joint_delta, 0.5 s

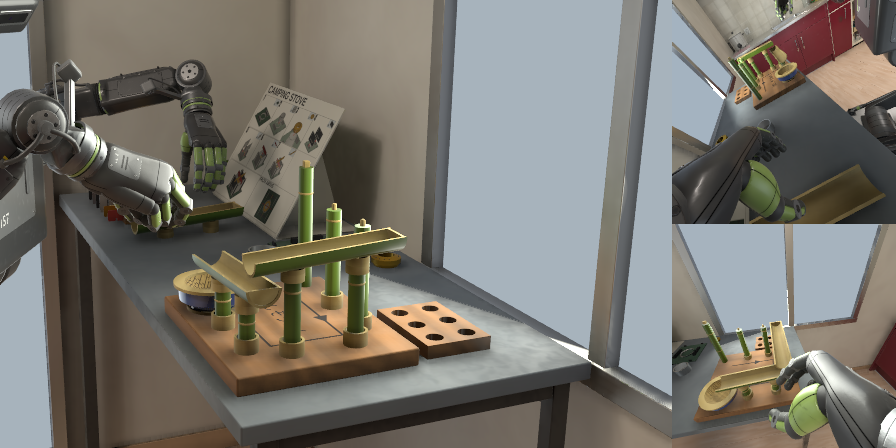R joints 37 73 3 121 103 -80 52, 382 -256 247, -4 64 -77, 100 6 0, 34, tips 15 22 125, 24 71 126, 6 71 126, -10 40 66, -21 39 59. L joints 95 104 -82 100 128 -90 -54, 281 459 122, -13 -9 -99, -54 84 -1, 71, tips 15 -4 125, 21 -90 125, 4 -90 126, -13 -90 122, -28 -92 108. Torso joints 250. Base. Camera 699 -1471 582, -6 96 -27, 100 7 2

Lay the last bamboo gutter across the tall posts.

Rt500500500i500500500m499500500r500500500l500500500 L484520483443501473426501t500500500i500499501m500500500r500500500l500501500 B500500500
